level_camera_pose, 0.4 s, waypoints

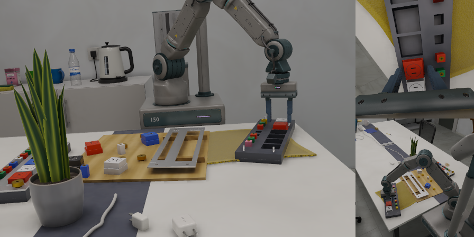R 319 293 1205, 0 100 0, -91 0 41, 54. Base. Camera 355, -2 22 98, 100 7 0
R580573551500600500409500541054 B500500500

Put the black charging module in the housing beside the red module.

R542568538501600500423501564055
